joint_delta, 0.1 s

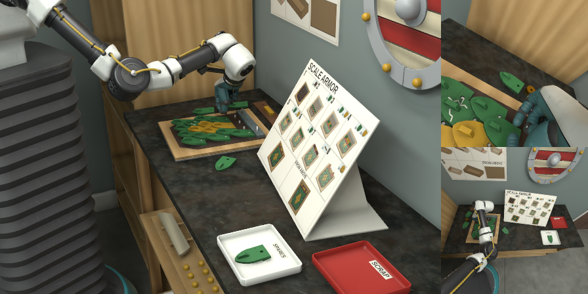R joints 21 37 77 71 -88 -61, 457 -383 52, -9 7 -99, 54 84 1, 2, tips 18 34 106, 18 60 108, 6 43 73, -10 39 65, -21 39 59. Torso joints 456. Base. Camera -688 -1567 748, 62 65 -44, 71 -71 -4

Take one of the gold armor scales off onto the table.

R476537494547471473500t500500500i500500500m500500500r500501500l500500501 B500500500
